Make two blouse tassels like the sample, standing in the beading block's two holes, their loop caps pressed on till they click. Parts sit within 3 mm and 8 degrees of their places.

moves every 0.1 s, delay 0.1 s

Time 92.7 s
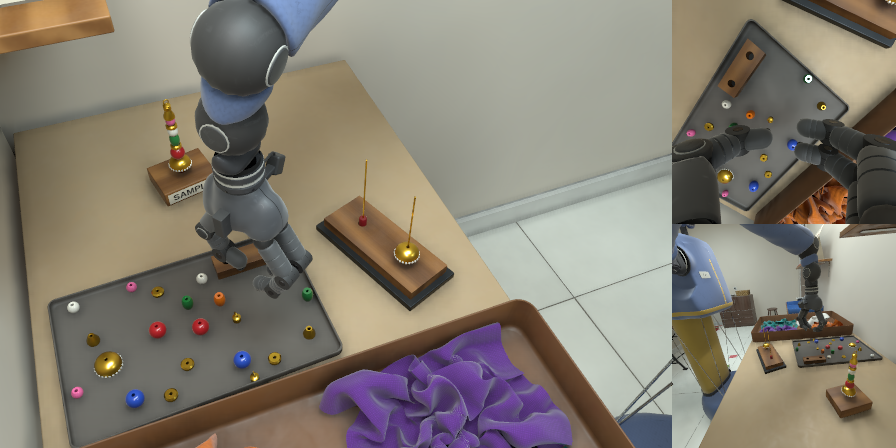C549 R471683382501600500586499449025t500476659i515523660m485523660e535556463

R461521488501497501500e484516461
R466523488500497501500
R475526492500497501500
R485523496
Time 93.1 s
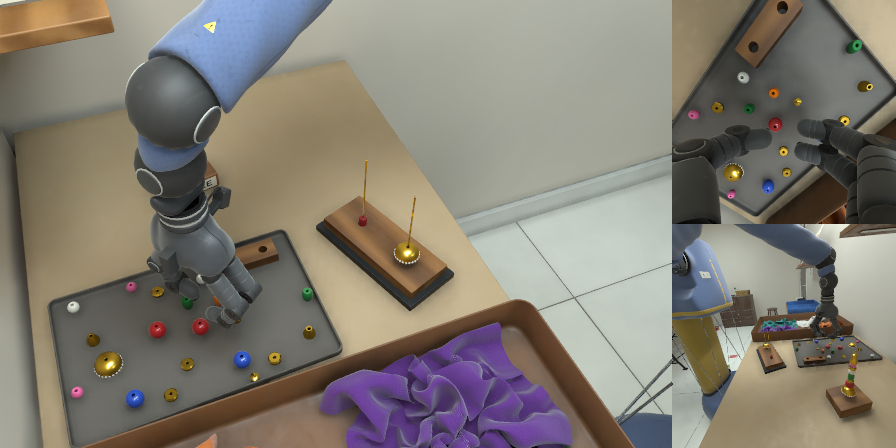C549 R455694378501600500588499453025t500476659i515523660m485523660e529563447

R494518498500499502500
R499509499
R502502499
hold
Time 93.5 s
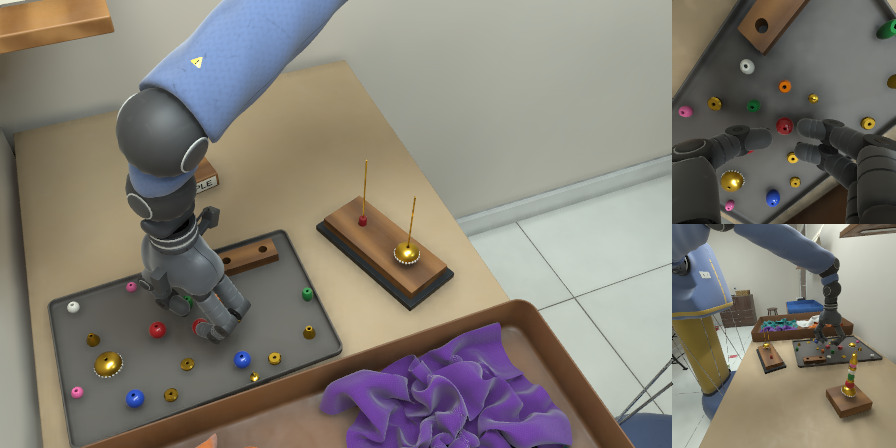C549 R451702377500600500589500454025t500476659i515523660m485523660e527569442

hold
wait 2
R501498500
R501497501
hold
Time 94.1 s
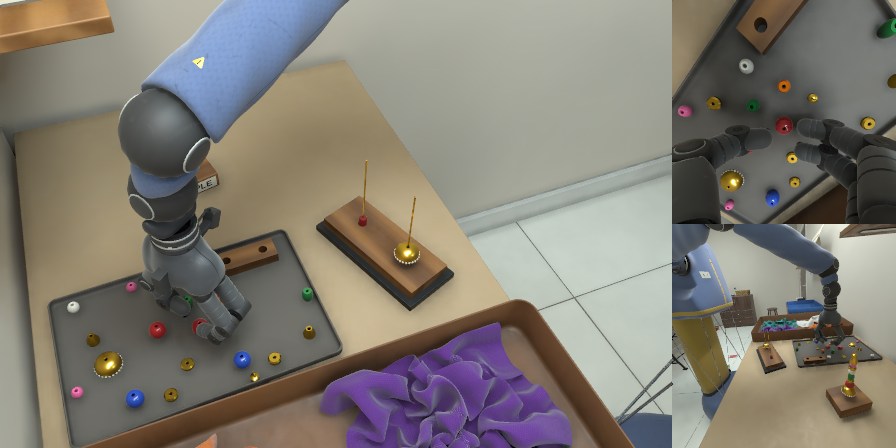C549 R452702377500600500589500454025t500476659i515523660m485523660e527569443

hold
R501499499
hold
R501501499
R501505500
